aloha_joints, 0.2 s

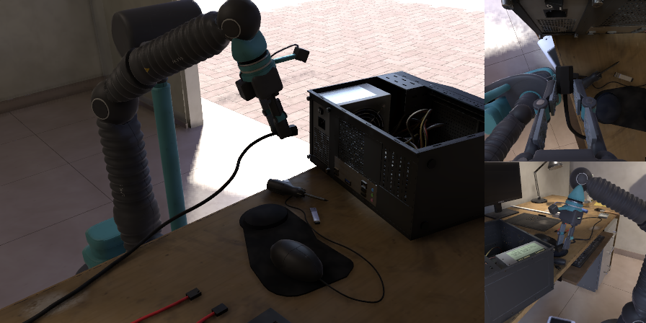R joints -23 -9 74 12 101 -48, 368 187 123, 12 28 -95, 97 -26 4, 23. Torso joints 91. Camera 1111 -455 546, -72 53 -45, 61 79 -6
[-0.409, -0.158, 1.299, 0.218, 1.771, -0.841, 0.24, 0.091]

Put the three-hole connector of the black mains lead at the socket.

[-0.539, -0.052, 1.169, 0.145, 1.860, -0.714, 0.00, 0.091]
